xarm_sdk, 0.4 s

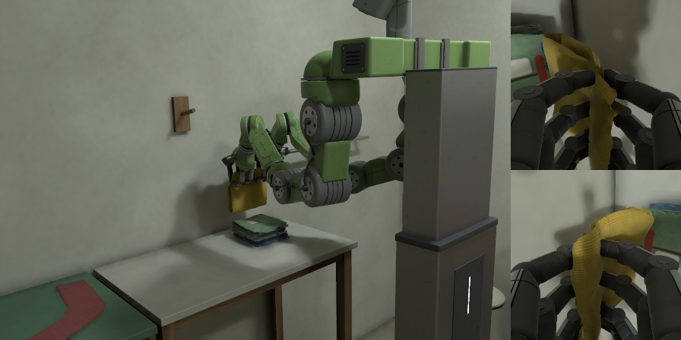R 672 -57 206, 57 10 -82, -82 3 -57, 3, tips 18 -11 145, 18 8 142, -18 8 143, -18 -9 144. L 676 31 208, 57 -13 -81, 82 -3 57, 3, tips 19 11 145, 18 -8 142, -18 -8 143, -18 9 144. Base. Camera -674 1038 579, 76 -62 -20, -64 -77 -4
right.set_servo_cartesian([672.5, -56.7, 206.3, -145.0, 5.7, -88.0])
right.set_gripper_position(20)
right.move_thumb(18.2, -11.0, 144.7)
right.move_index(18.4, 8.0, 142.1)
right.move_middle(-18.4, 7.9, 143.4)
right.move_ring(-18.4, -8.7, 144.2)
left.set_servo_cartesian([675.8, 31.2, 208.3, 144.8, 5.2, 84.4])
left.set_gripper_position(20)
left.move_thumb(18.5, 11.4, 145.2)
left.move_index(18.4, -7.6, 141.8)
left.move_middle(-18.4, -8.1, 143.2)
left.move_ring(-18.4, 8.8, 144.5)
base.move(0.0, 0.0, 0.0)

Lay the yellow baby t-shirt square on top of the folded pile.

right.set_servo_cartesian([672.3, -51.1, 206.7, -145.0, 5.3, -88.0])
right.set_gripper_position(0)
right.move_thumb(18.9, 15.6, 129.2)
right.move_index(18.4, -24.6, 120.1)
right.move_middle(-18.4, -26.8, 119.0)
right.move_ring(-18.4, 28.0, 118.4)
left.set_servo_cartesian([675.6, 37.0, 208.1, 144.7, 5.4, 84.4])
left.set_gripper_position(0)
left.move_thumb(18.4, -16.7, 128.1)
left.move_index(18.4, 24.7, 120.2)
left.move_middle(-18.4, 25.9, 119.9)
left.move_ring(-18.4, -27.7, 119.0)
base.move(0.2, -1.0, 0.1)
